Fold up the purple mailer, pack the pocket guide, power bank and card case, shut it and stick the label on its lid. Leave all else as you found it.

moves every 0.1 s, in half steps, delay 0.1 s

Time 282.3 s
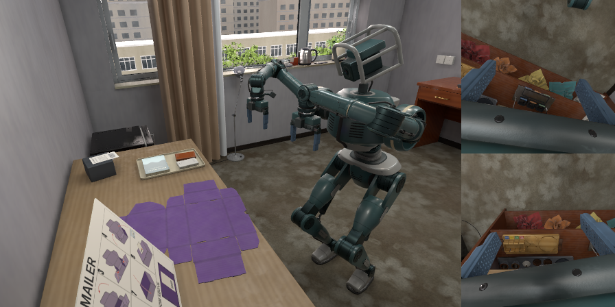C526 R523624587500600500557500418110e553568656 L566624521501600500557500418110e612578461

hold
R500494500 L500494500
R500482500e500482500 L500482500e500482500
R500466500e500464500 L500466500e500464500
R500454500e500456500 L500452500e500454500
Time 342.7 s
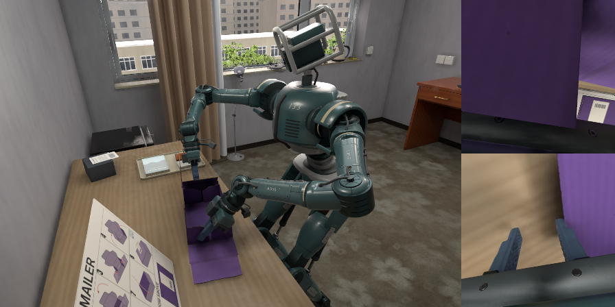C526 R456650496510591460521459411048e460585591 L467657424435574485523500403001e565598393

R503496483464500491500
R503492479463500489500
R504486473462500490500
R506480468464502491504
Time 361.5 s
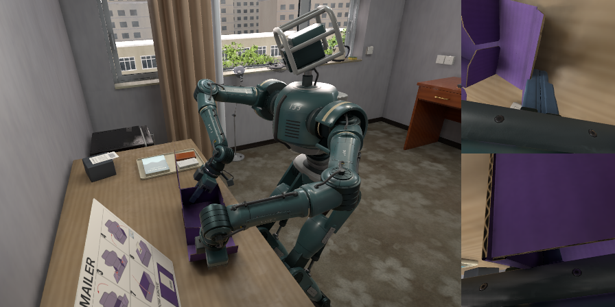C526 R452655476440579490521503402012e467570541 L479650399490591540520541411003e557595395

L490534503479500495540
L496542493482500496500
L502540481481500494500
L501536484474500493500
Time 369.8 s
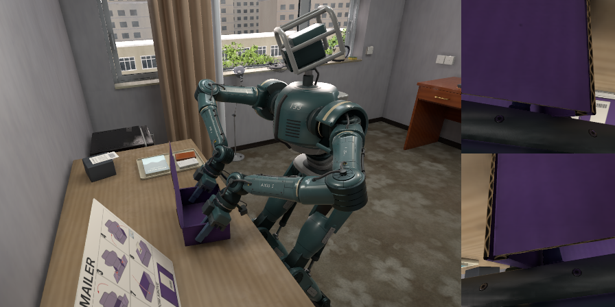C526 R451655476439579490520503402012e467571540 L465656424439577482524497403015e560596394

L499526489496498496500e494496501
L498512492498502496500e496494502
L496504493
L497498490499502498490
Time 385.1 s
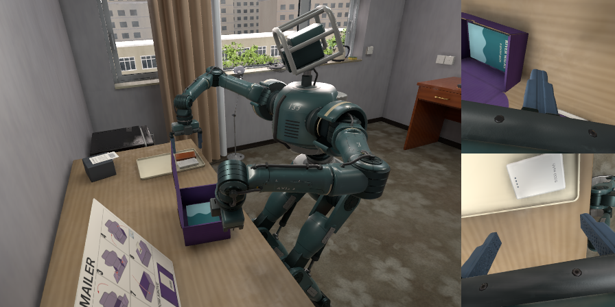C526 R440635545498600498589502545110e473569613 L490627404492591541518542411000e569585392

R472524550e512532528
R486514525
hold
hold
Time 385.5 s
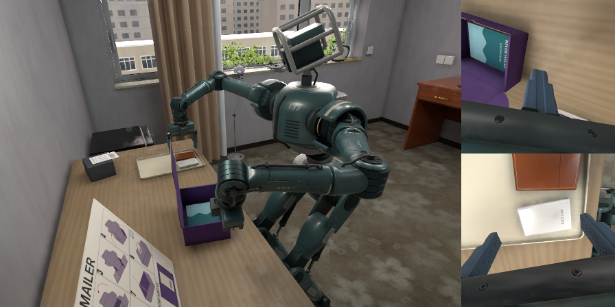C526 R434641558498600499588502547110e476575620 L490627404492591541518542411000e569585392

hold
R511536490500502500500
R521570483500504500500
R517570485
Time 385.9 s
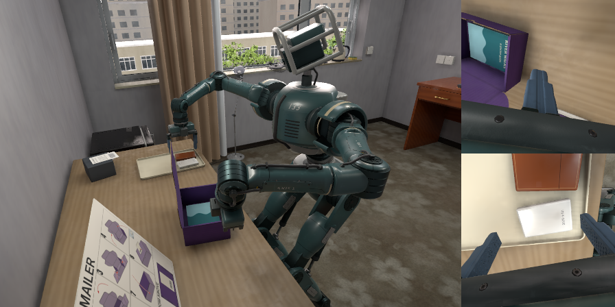C526 R434644557498600499589502546110e475575619 L490627404492591541518542411000e569585392

R511552490498502501500
R504542496
R502534499
R500518500e497498495
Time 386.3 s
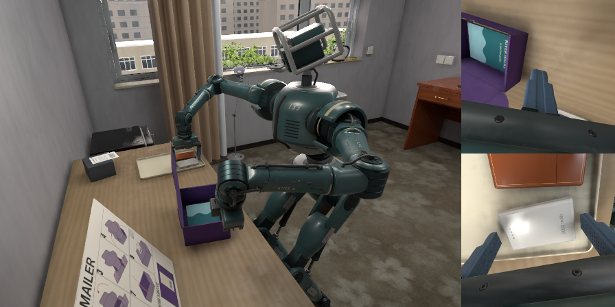C526 R437657554497600499590503544110e473579617 L490627403492591541518542411000e569585392

hold
hold
R503506501500500500472
hold
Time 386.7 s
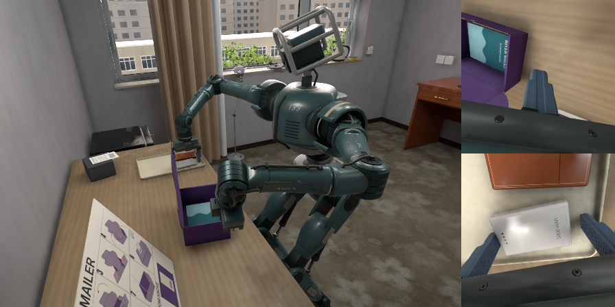C526 R436659554497600499590503544110e473579616 L490627403492591541518542411000e569585392

R500506500e502508504
R496506500e502508504
Re501504502
hold
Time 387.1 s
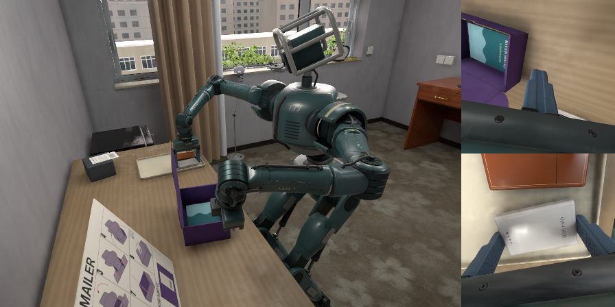C526 R437659554498600499590502544095e473580617 L490627403491591541518542411000e569585392

hold
hold
R500474496
R504438487
R514402470500502500500
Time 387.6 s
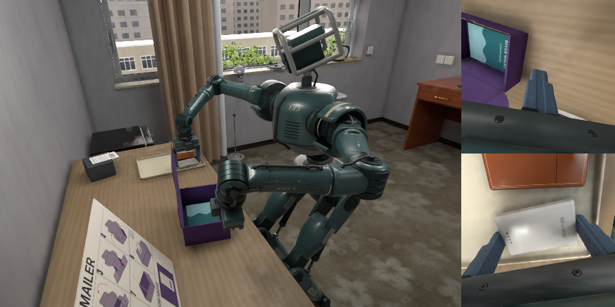C526 R437657554497600499590503544095e473579617 L490628403492591541518542411000e569585392

R524390454500506500500
R538406429500510500500
R547434407501512497500e470456437
R552466391501512497500e464456415
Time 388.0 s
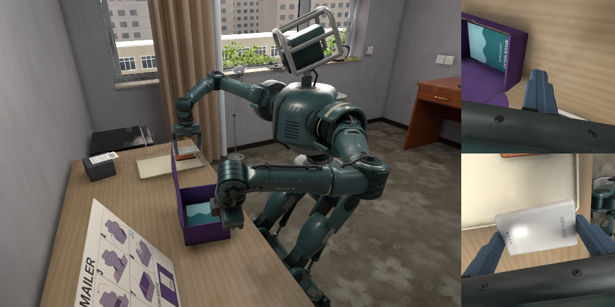C526 R442636544497600499591504540095e472572614 L490627404492591541518542411000e569585392

R556488384499514498500e466466401
R557498382497514499500e472476395
R556500380497514499500e477480388
R552504380500514500500e484484380 L500498500
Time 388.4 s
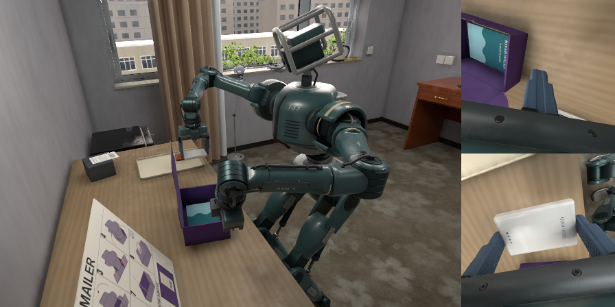C526 R454631519498600499595503531095e465564593 L490628403492591541518542411000e569585392

R543508377498512501500e492496377
R535514375497508499500e501504377
R528516374497506499500e511510376
R519518378e518520381
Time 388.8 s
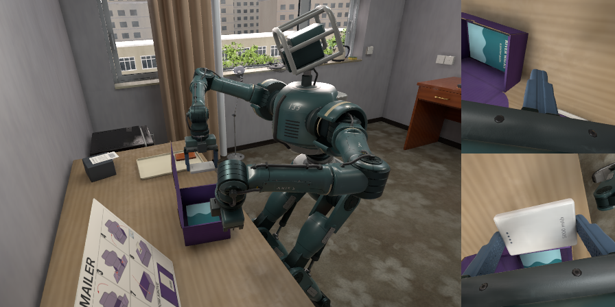C526 R464633492498600500597502522095e462563565 L490627403492591541518542411000e569585392

R513518388e524526392
R503518409e524526414
R496518430
R495510462
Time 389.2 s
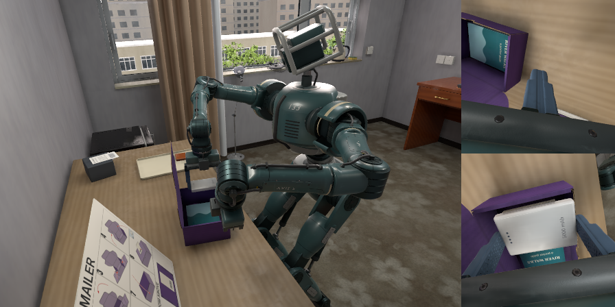C526 R467637468498600500598502521095e467568541 L490627403492591541518542411000e569585392

R495502489
hold
hold
hold
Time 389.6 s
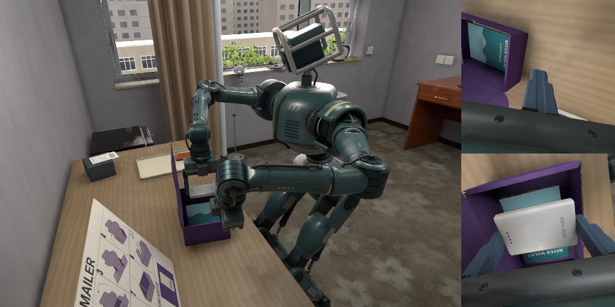C526 R466639463498600499598502521095e469570537 L490627404492591541518542411000e569585392

hold
R498500501
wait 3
R495514498
R490530498
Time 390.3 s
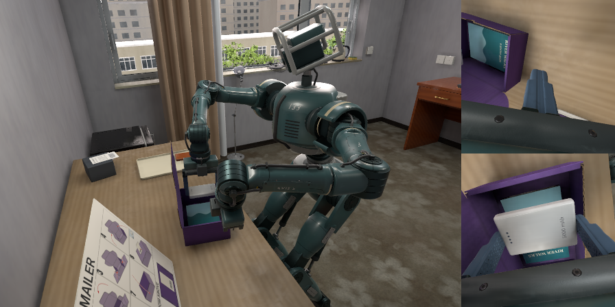C526 R466639463498600499598502521095e468570537 L490627403492591541518542411000e569585392

R492542497
R496548497
R500550500
R500544500e501518493
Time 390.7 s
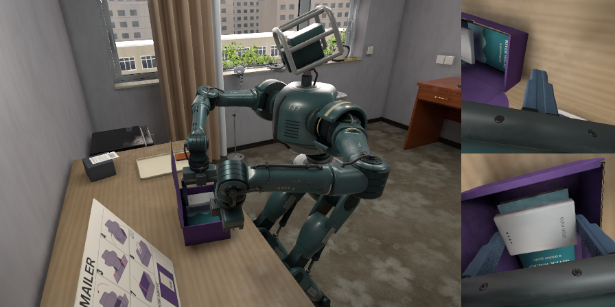C526 R465649462498600499598502521095e468575536 L490627403492591541518542411000e569585392

R498534501
R500522500
R500512500
R500504500500500500510
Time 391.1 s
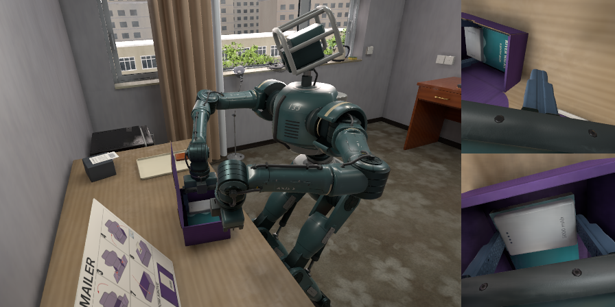C526 R464656462498600499598502521095e468579535 L490627403492591541518542411000e569585392

R500504500
hold
hold
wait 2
R502478499
